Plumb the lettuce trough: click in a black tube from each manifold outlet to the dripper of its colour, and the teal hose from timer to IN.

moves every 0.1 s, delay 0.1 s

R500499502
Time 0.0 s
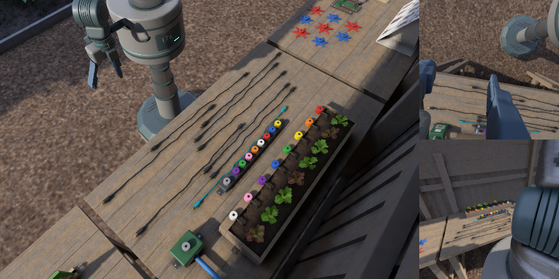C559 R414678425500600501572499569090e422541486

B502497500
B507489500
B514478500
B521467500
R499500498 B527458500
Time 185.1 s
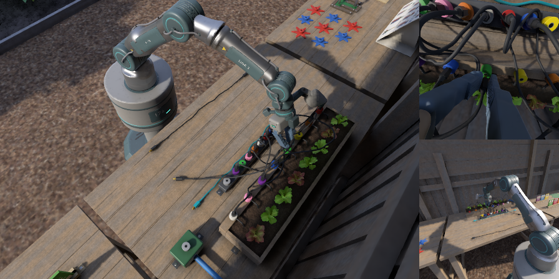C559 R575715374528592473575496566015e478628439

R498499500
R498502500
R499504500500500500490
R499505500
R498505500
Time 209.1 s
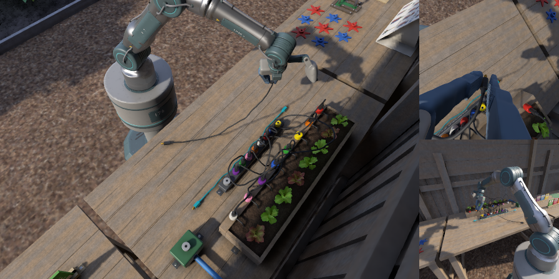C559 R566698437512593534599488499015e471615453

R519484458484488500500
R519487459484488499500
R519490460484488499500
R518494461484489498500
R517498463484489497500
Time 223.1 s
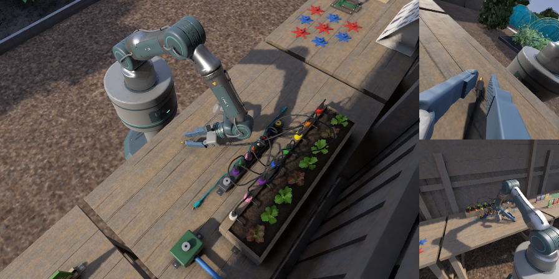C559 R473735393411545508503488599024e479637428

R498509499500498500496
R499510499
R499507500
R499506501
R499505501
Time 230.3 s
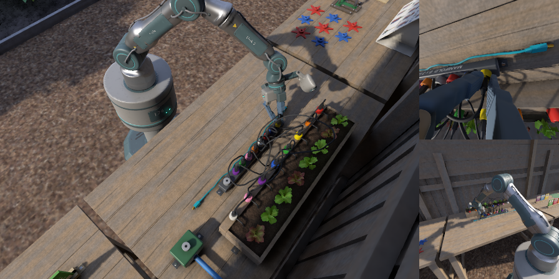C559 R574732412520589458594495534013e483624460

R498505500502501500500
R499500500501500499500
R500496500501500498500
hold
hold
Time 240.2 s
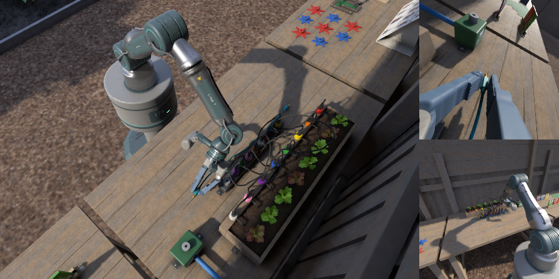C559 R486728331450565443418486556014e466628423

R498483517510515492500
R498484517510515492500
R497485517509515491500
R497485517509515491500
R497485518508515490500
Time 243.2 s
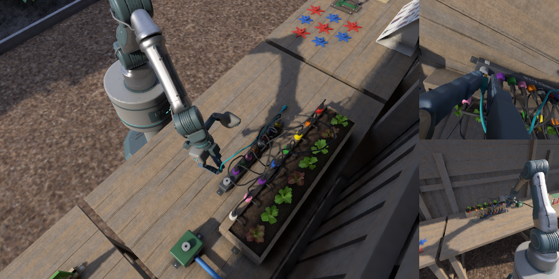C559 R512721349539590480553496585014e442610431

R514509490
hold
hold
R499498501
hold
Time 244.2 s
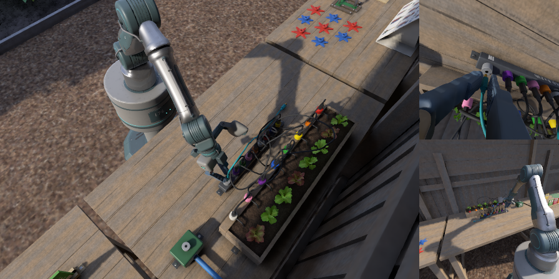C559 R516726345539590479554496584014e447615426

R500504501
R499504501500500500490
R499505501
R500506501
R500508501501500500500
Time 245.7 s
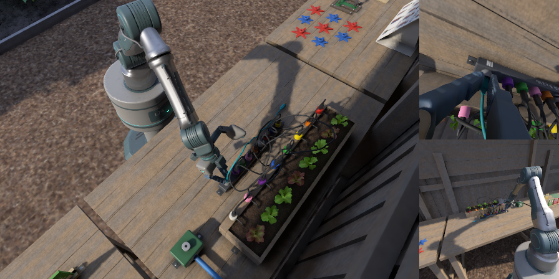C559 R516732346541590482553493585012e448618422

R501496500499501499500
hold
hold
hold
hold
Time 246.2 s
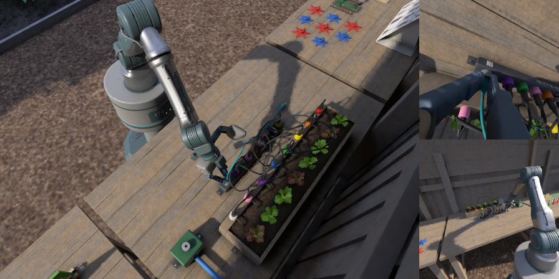C559 R516732345541589482553493584012e448617423

hold
hold
hold
hold
hold
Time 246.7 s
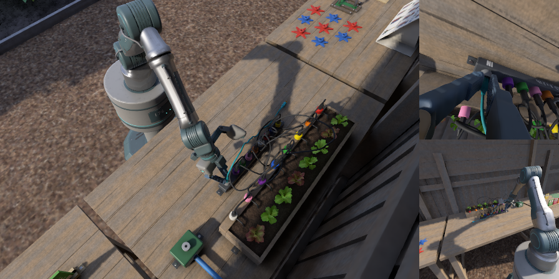C559 R516732345541589482553493584012e448617423

hold
hold
hold
hold
hold
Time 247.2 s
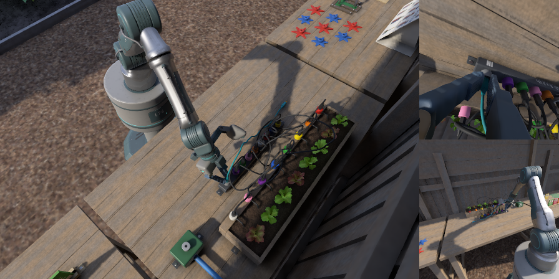C559 R516732345541589482553493584012e448617423

hold
R500499501500500500500
hold
hold
hold
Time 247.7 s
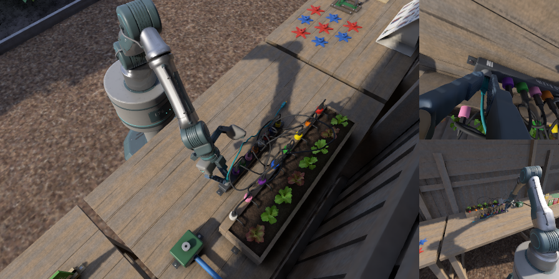C559 R516732345541589481553493584012e448617423

R500499501500500500510
R500499501500500500507
hold
hold
R499498501
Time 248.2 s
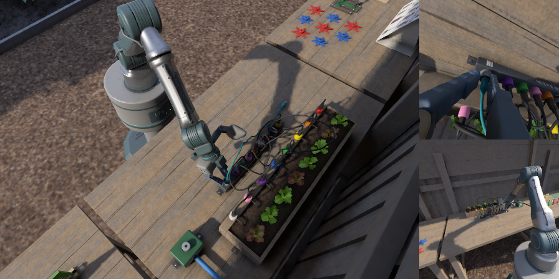C559 R516732346540590481553494585020e448617423

R495486503500501499500
R489469507
R485455513501502501500
R485451518503504503500
R489451523506509505500
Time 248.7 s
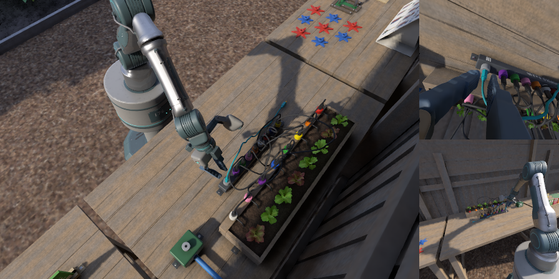C559 R511718349540590481555493583020e443611429

R493453528508513506518
R500457532510514507500
R506463534511515507500
R513470536511515506500
R518476538511515505500
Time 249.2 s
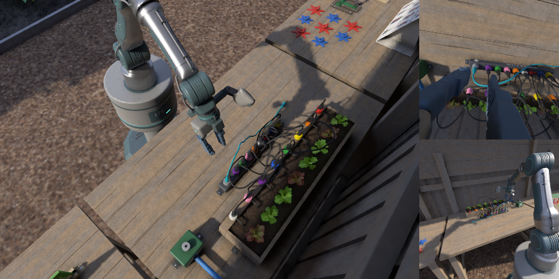C559 R511696364526596488575488565038e439603443

R522481540512515505500
R526486540512515504500
R530492541512515503500
R532496541512515502500
R535500541512515501500
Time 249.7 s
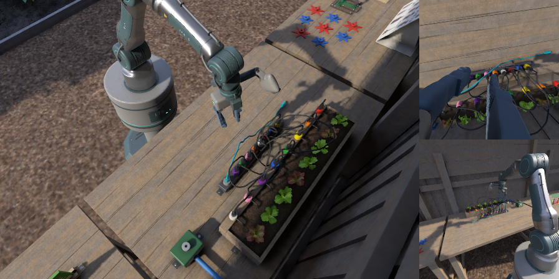C559 R524688385516599502591484538038e445603448

R537504541512515500500
R538507541512515499500
R539511540512515499500
R540513538512515498500
R540516537512515497500
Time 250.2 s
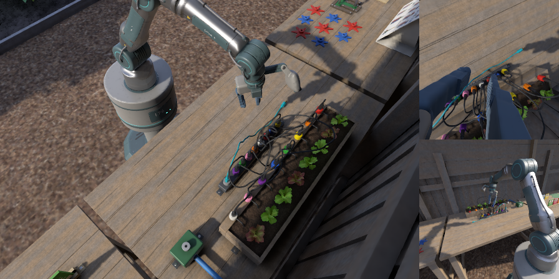C559 R545693407518597518598480507038e455608448

R539518536512515496500
R539521534512516496500
R538523532511516496500
R536525530511516495500
R534525527510516494500
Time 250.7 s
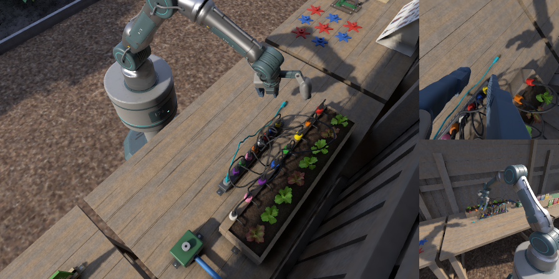C559 R566704426530590531594478474038e466613449

R532527524510516494500
R529528521510516493500
R525529519509516492500
R522531516508516492500
R520534514508515493500
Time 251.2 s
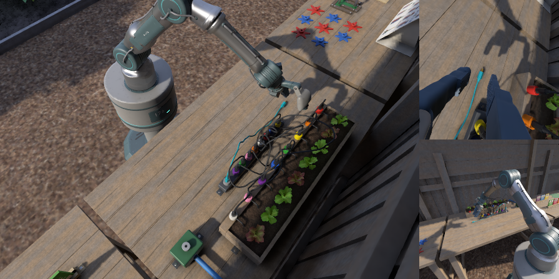C559 R582720439549580535579476444038e474619450

R514535509506511495500
R508533504503506496500
R502522502
R500509500
hold
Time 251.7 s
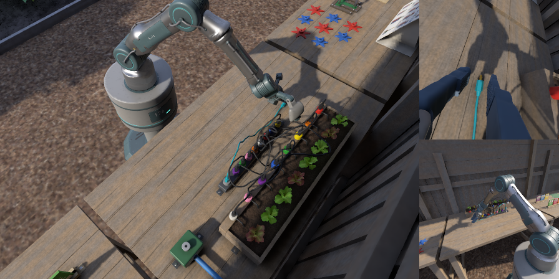C559 R588735443558574533569476432038e482626450

hold
hold
hold
hold
R498498499
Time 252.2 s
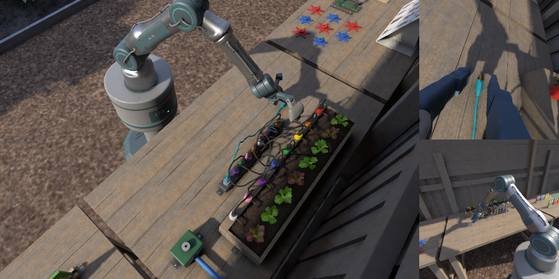C559 R588736443558574533569476432038e482626450

hold
hold
hold
R497501501500499500485
R496503502500497500500
R496507501
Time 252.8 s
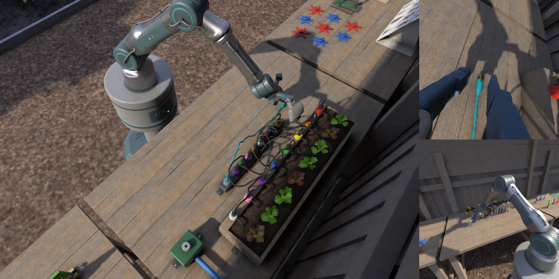C559 R588736442558574533570476432038e482626449

R498509500500499500485
R499509500
R499507501
R499506501
R499505500
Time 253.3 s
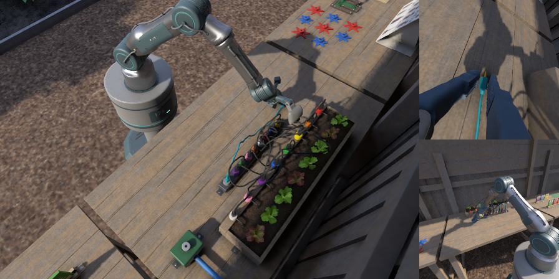C559 R587741443557574535571476434020e484629448

R498503500
hold
R499502500500500500490
hold
hold
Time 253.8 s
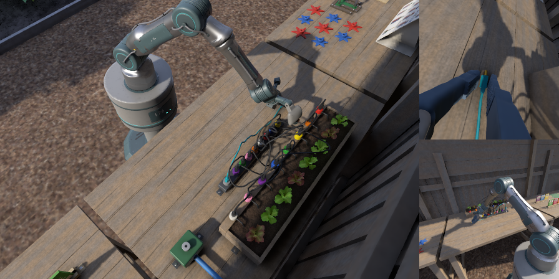C559 R587742443557574535571476434020e485630448

hold
hold
hold
R499501500500501500496
R499501500500501500504
R499501500500500500500
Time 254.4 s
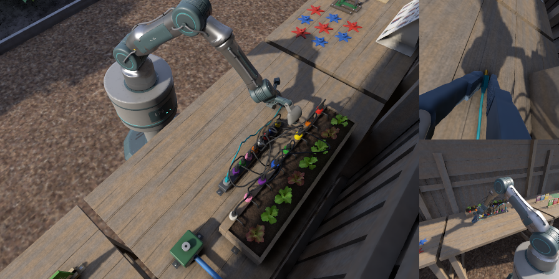C559 R587742443557574534571476434013e485630448

hold
hold
hold
R493486493
R487471486499499501500
R479459480496496502500
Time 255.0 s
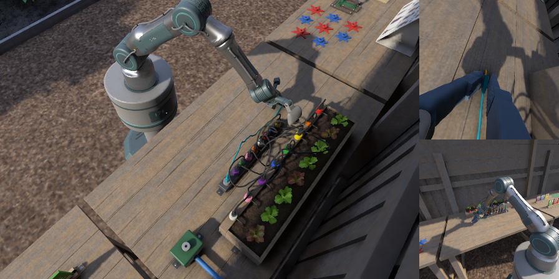C559 R587741442557574534571476434013e484629448

R473458477493493504500
R469460475490491506500
R467463472488490508500
R465466471488489507500
R464468469488489506500
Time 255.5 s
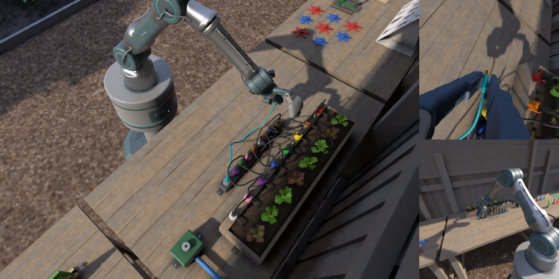C559 R573720429547583530581474447013e470617448

R462470468488489506500
R461472467488490506500
R461474466488491505500
R460476465488491504500
R460478465489491504500
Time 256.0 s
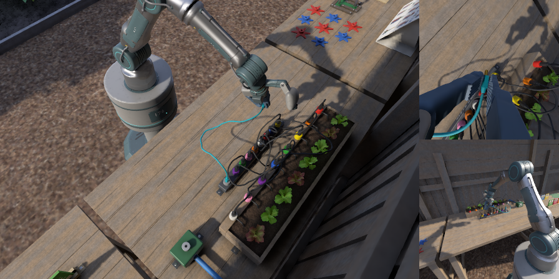C559 R554705412534592519591473470013e458609449

R460479464489491504500
R460481464488491503500
R459482463488491502500
R459483463488491502500
R460485462488491502500
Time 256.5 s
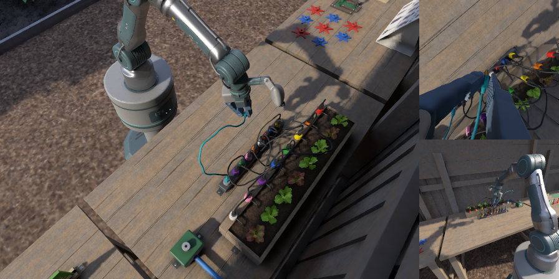C559 R533695392528596505596473491013e446603449

R461486462488491502500
R461488461489492502500
R461489460489492501500
R461490460488492500500
R462491459487492500500
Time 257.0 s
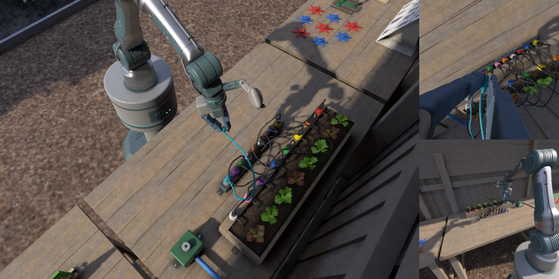C559 R512688371526596490596475512013e437601449

R463493459487492500500
R465496458488491499500
R465496457488491499500
R467498456487491498500
R469500455487491498500
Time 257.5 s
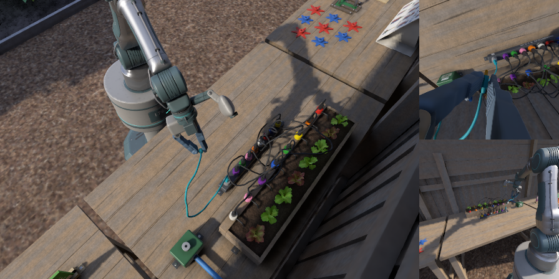C559 R493686348532591474592478534013e430600446

R471503454487491497500
R473505453486491496500
R476509453486491495500
R480512453486490495500
R485516452485489494500
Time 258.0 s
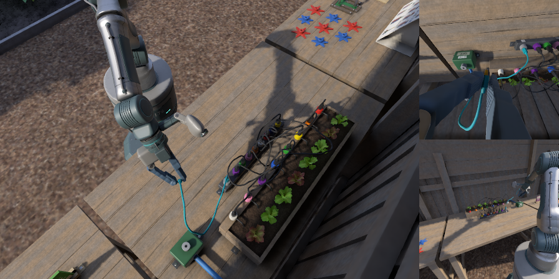C559 R478688323544581460582482554013e425604435

R491520453485489493500
R498523455486490493500
R505526457488491493500
R513529461491493494500
R519531465494496496500
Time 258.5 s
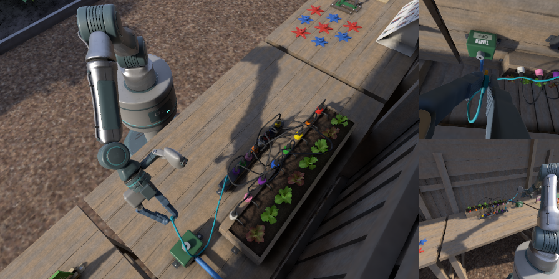C559 R475701297561564454568487572013e423618413

R521527474497498498500
R520521482
R512511492499500499500
R506503499
hold
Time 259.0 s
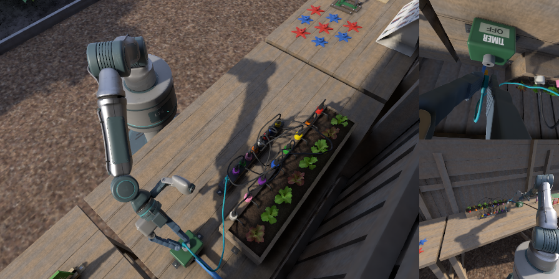C559 R483714284566559453564489576013e426633399

hold
hold
hold
R501498503
hold
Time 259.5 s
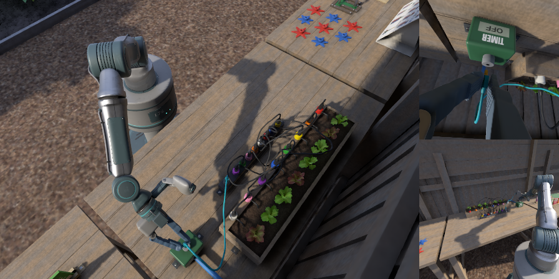C559 R484714284566559453564489576013e426633399

R501498503
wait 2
R500498501
R500499501
R499502501499500501500
R499504501
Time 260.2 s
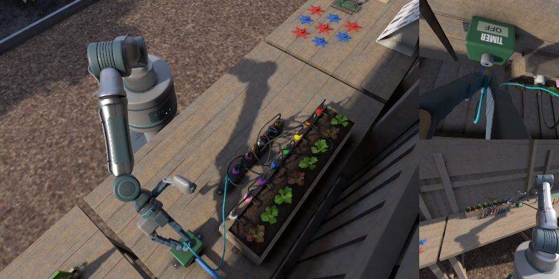C559 R484714284566559453564489576013e427633399

R499504501
R500504501
R500504501
R500504502
R500504502
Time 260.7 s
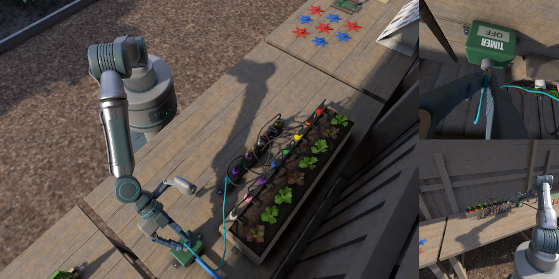C559 R484717284565559452564490576013e427634398

R500506502500500500508
R500508502
R500506502501500500500
R500498501500500500500
hold
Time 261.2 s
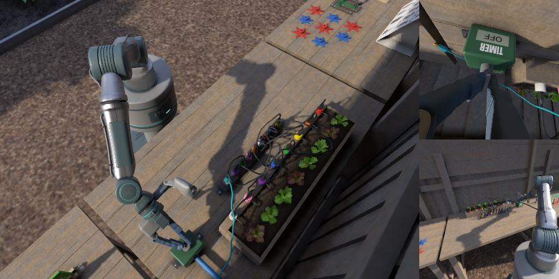C559 R484719284566558452564490576008e427635397

hold
hold
hold
R501491504501497504500
R501484506502493508530
R503483505501490512500
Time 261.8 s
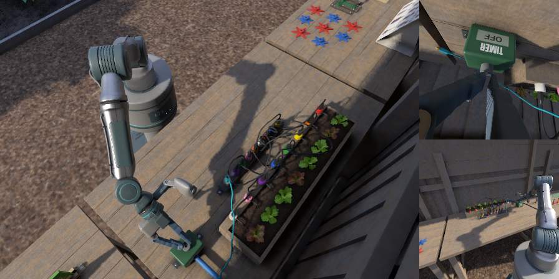C559 R484719284565560454563490577008e427635398

R505489504501488514500
R508493503500487515500
R509494503499487515500
R512495503497488514500
R513497502496488514500
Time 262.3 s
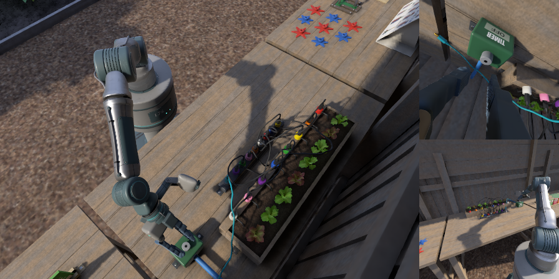C559 R487713286557576467546504589038e431637397

R514498502495487513500
R514499501493486513500
R515500500492486512500
R516501500492487511500
R516503499491487510500
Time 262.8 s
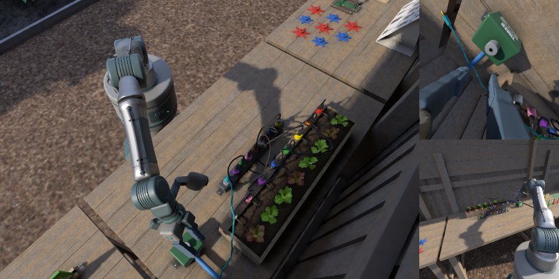C559 R494713285545585471520522596038e438643395

R516503499490486510500
R515503499489486509500
R514504499489487508500
R514504498488486507500
R514505498488486506500
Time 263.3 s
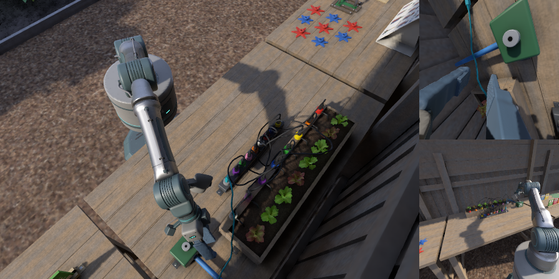C559 R503716284538586466490541591038e445646395

R512505497488486505500
R512505497488486504500
R511506497488486503500
R510506497488486503500
R509508496490489502500
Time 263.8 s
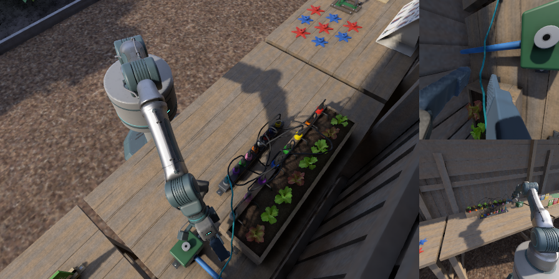C559 R510720282541581457463557573038e447647396

R509510495493492501500
R506508497
R502501500499499500500
hold
hold
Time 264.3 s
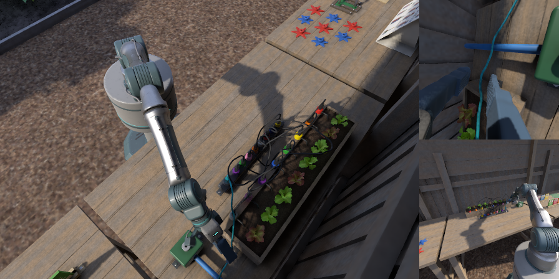C559 R513724279545577455453563561038e448650394

hold
hold
hold
R499499502
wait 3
R503503498
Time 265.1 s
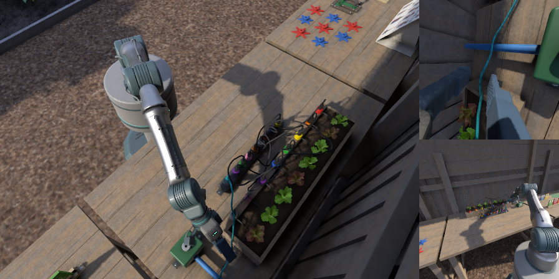C559 R513724279545577454453563562038e448650395

R506509495
R508514493
R509512493
R508511494
R507509494499500499475
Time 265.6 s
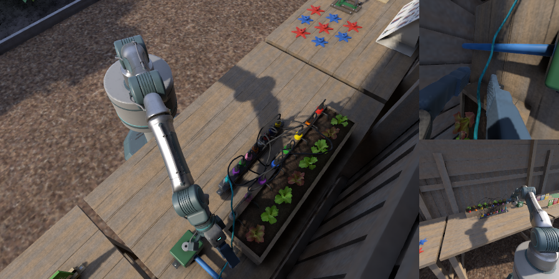C559 R516729276545577455453563562038e450658391

R507503494
R506495494
R504494497
R501497501
hold
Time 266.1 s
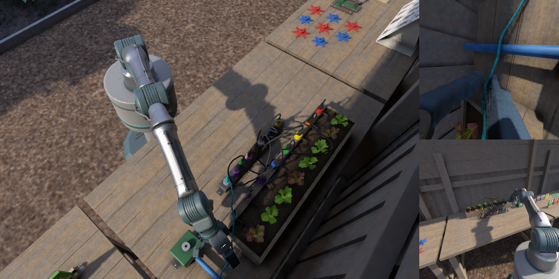C559 R520731272545577454454564561013e452668389

R499498502500500500493
R500498502
hold
hold
hold
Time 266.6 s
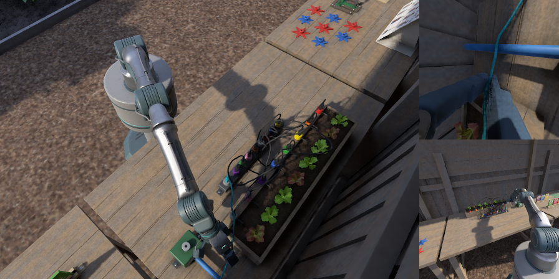C559 R520731272545577454454564562004e452668389

hold
hold
hold
R499498503
hold
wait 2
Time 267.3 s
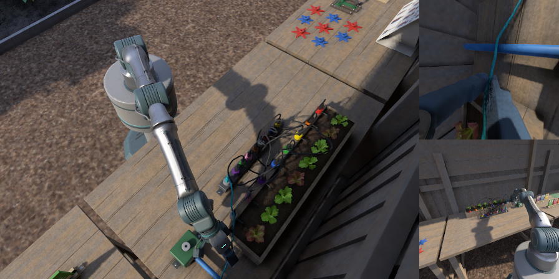C559 R520731272545577454454564562004e452667389

R499487506499500500500
R499475509498500501500
R497464511497501502500
R493465512496502503500
R488464511495503504500
